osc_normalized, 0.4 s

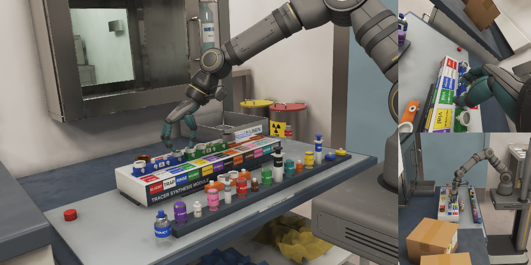R 518 223 905, -1 -3 -100, 48 87 -3, 32, tips 12 17 105, 21 62 105, 5 62 105. Base. Camera -170 691 1145, 77 -59 -25, -62 -78 -7

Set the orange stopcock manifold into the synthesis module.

[-0.056, -0.077, 0.000, -0.006, 0.010, 0.443, 0.19, 0.000, 0.000, 0.000, 0.000, 0.000, 0.000, 0.000, 0.000, 0.000, 0.000, 0.000, 0.000]
